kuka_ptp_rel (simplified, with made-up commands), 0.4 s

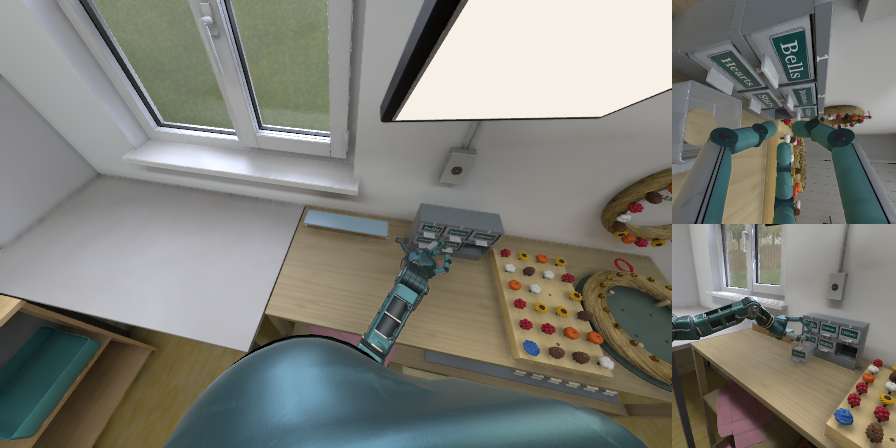R joints 56 8 100 10 -59 44, 363 -480 124, 21 -95 -23, -60 -31 74, 22, tips 0 -20 152, 17 10 153, -16 10 153. Torso joints 683. Base. Camera 101 -25 772, 59 -21 -78, -33 -94 0

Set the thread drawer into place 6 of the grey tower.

PTP_REL {A1 -0.13, A2 3.33, A3 -0.89, A4 3.91, A5 2.78, A6 31.42}
GRIP(22.2)
